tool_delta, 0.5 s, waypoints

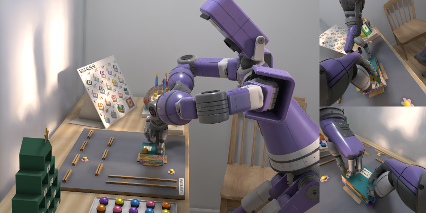R 30 686 1837, 9 94 -33, -96 0 -26, 14, tips 15 33 124, 23 61 125, 6 62 125, -10 41 66. L 39 685 1742, 0 100 0, 7 0 -100, 15, tips 16 -31 125, 24 -61 126, 7 -62 125, -10 -40 62. Base. Camera 763, 2 28 96, 100 -6 0

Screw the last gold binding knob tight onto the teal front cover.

R499500502501500500502t500500500m500503502r500500500 L501500500500499620485t499486496i498508498m499508497r500499496 B500500500
